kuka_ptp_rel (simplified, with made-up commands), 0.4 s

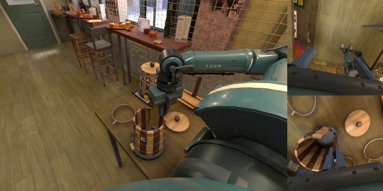R joints 84 92 -86 138 -91 89 65, 283 -337 1048, 0 0 -100, -32 -95 0, 7. L joints -5 125 22 95 126 -100 17, 372 412 1297, 0 0 -100, 0 -100 0, 110. Torso joints 486. Base. Head -43 41. Camera 91 -57 1422, 55 -51 -66, -68 -73 0

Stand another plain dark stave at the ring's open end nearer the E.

R: PTP_REL {A1 -1.34, A2 -0.04, A3 -1.00, A4 0.05, A5 -1.71, A6 -1.59, A7 0.15}
R: GRIP(0.0)
